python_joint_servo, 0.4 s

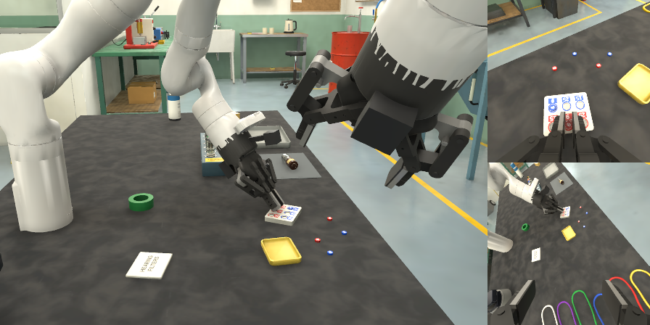R joints -8 20 -7 104 -42 65 79, 458 -151 267, -2 64 -76, 82 -43 -38, 85. L joints 19 54 46 136 -114 71 157, 503 268 37, 49 -42 -76, -65 -76 0, 9. Camera 270 -524 400, 20 92 -33, 98 -22 0
right.servo_j([-0.145, 0.357, -0.125, 1.817, -0.736, 1.139, 1.373])
right.gripper.move(0.085)
left.servo_j([0.339, 0.935, 0.804, 2.372, -1.989, 1.234, 2.748])
left.gripper.move(0.009)

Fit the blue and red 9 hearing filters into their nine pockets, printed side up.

left.servo_j([0.335, 0.944, 0.800, 2.372, -1.997, 1.242, 2.757])
left.gripper.move(0.024)
